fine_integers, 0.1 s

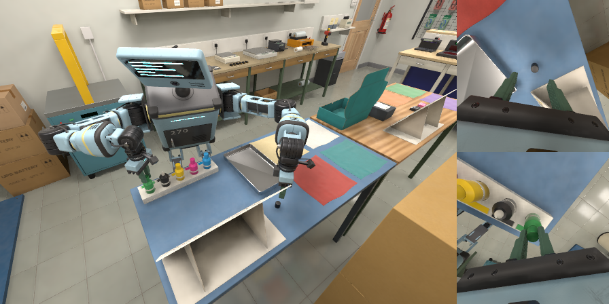R 408 -226 114, -1 -1 -100, 86 -50 0, 22. L 629 298 108, 0 0 -100, 87 -49 0, 60. Base. Camera 1089 -61 740, -75 22 -63, 29 96 -1
40814,-22595,11410,27214,15658,-151,2170,62917,29828,10807,27068,15923,61,6034,0,0,0

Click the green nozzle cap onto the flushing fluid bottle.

40814,-22595,11110,27214,15658,-148,10,62901,29850,10813,27069,15924,58,6034,-15,21,0
